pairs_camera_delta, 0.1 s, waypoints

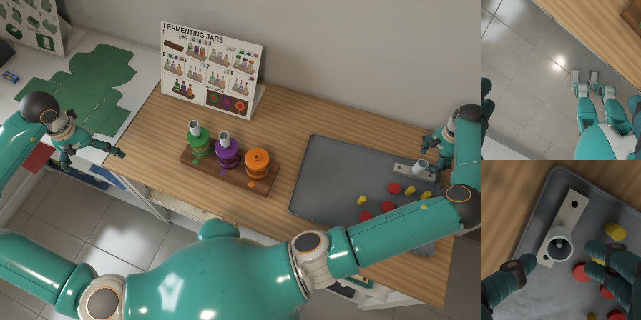R 615 -3 1040, 6 46 88, 18 87 -47, 46, tips 0 -32 145, 12 31 146, -12 31 146. L -403 -1 872, 7 45 89, 98 -20 3, 126, tips 0 75 145, 12 -74 147, -12 -74 147. Base. Camera 1088, -7 -45 -89

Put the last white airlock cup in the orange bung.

R: position x=+0 y=+1 z=+5 rotation rx=-0.1 ry=+0.1 rz=+0.0 grip=-3 thumb thumb_x=+0 thumb_y=+3 thumb_z=+0 index index_x=+0 index_y=-2 index_z=+0 middle middle_x=+0 middle_y=-2 middle_z=+0 | L: position x=+0 y=+0 z=+0 rotation rx=+0.0 ry=+0.1 rz=+0.0 | base forward=+0 left=-1 turn_left=+0.0
